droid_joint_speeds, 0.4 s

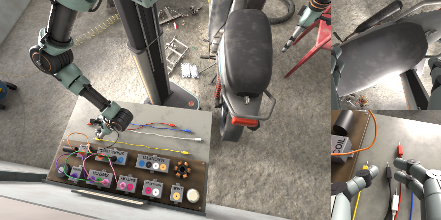R joints -39 34 95 9 -99 -124, 26 -517 65, -62 -42 -66, -64 76 12, 23, tips 0 -20 146, 12 19 146, -12 20 147. L joints 19 16 93 16 -112 91, 502 325 221, 0 0 -100, 0 -100 0, 126, tips 0 75 145, 12 -74 147, -12 -74 147. Torso joints 917. Base. Camera 501 -447 844, -32 24 -91, 76 64 -10

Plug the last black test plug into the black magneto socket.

[0.30, -0.11, -0.49, 0.02, 0.05, -0.71, 0.83, 0.000, 0.000, 0.000, 0.000, 0.000, 0.000, 0.000, 0.000, 0.000, 0.00, 0.00, 0.01, 0.00, 0.00, 0.00, 0.00, 0.000, 0.000, 0.000, 0.000, 0.000, 0.000, 0.000, 0.000, 0.000, 0.000, 0.000, 0.000, 0.000]
